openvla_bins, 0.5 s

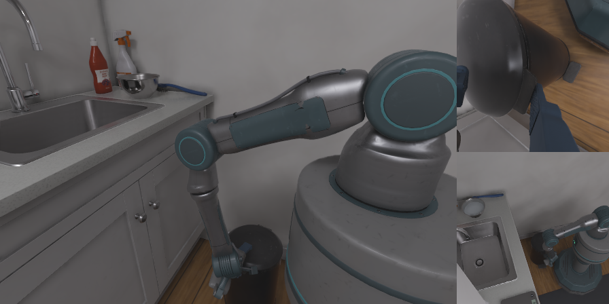R 37 460 921, 17 53 83, -43 80 -42, 90. Camera 1163, 1 -90 -43

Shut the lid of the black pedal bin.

124 128 119 122 126 132 254
